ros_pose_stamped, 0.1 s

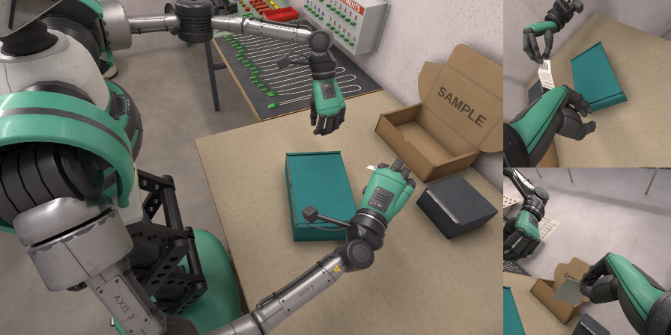R 584 -232 189, 71 51 -49, 41 26 87, 0, tips 15 40 124, 21 51 125, 4 53 124, -12 49 122, -27 49 109. L 548 5 140, 2 18 -98, 8 98 18, 15, tips 15 -31 125, 21 -62 125, 4 -61 126, -13 -62 122, -27 -64 109. Base. Camera 189 -517 693, 20 62 -76, 94 -34 -4
right_pose: {position: {x: 0.5840, y: -0.2321, z: 0.1889}, orientation: {x: 0.404, y: 0.762, z: 0.453, w: 0.227}}
right_gripper: {position: 0.0000}
right_thumb: {thumb_x: 0.0147, thumb_y: 0.0398, thumb_z: 0.1240}
right_index: {index_x: 0.0213, index_y: 0.0505, index_z: 0.1253}
right_middle: {middle_x: 0.0037, middle_y: 0.0530, middle_z: 0.1243}
right_ring: {ring_x: -0.0119, ring_y: 0.0494, ring_z: 0.1216}
right_little: {little_x: -0.0273, little_y: 0.0487, little_z: 0.1095}
left_pose: {position: {x: 0.5476, y: 0.0046, z: 0.1405}, orientation: {x: 0.041, y: 0.995, z: 0.090, w: 0.007}}
left_gripper: {position: 0.0151}
left_thumb: {thumb_x: 0.0154, thumb_y: -0.0314, thumb_z: 0.1247}
left_index: {index_x: 0.0208, index_y: -0.0616, index_z: 0.1254}
left_middle: {middle_x: 0.0044, middle_y: -0.0615, middle_z: 0.1256}
left_ring: {ring_x: -0.0128, ring_y: -0.0621, ring_z: 0.1219}
left_little: {little_x: -0.0274, little_y: -0.0644, little_z: 0.1091}
base: {forward: 0.0000, left: 0.0000, turn_left: 0.000}

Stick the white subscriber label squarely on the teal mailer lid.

right_pose: {position: {x: 0.5467, y: -0.2004, z: 0.1817}, orientation: {x: 0.293, y: 0.800, z: 0.495, w: 0.170}}
right_gripper: {position: 0.0003}
right_thumb: {thumb_x: 0.0146, thumb_y: 0.0459, thumb_z: 0.1222}
right_index: {index_x: 0.0208, index_y: 0.0460, index_z: 0.1236}
right_middle: {middle_x: 0.0040, middle_y: 0.0509, middle_z: 0.1234}
right_ring: {ring_x: -0.0119, ring_y: 0.0490, ring_z: 0.1211}
right_little: {little_x: -0.0272, little_y: 0.0487, little_z: 0.1095}
left_pose: {position: {x: 0.5470, y: 0.0056, z: 0.1402}, orientation: {x: 0.041, y: 0.995, z: 0.090, w: 0.007}}
left_gripper: {position: 0.0150}
left_thumb: {thumb_x: 0.0155, thumb_y: -0.0314, thumb_z: 0.1247}
left_middle: {middle_x: 0.0044, middle_y: -0.0614, middle_z: 0.1256}
left_ring: {ring_x: -0.0129, ring_y: -0.0620, ring_z: 0.1219}
left_little: {little_x: -0.0273, little_y: -0.0647, little_z: 0.1091}
base: {forward: -0.0001, left: -0.0001, turn_left: 0.000}
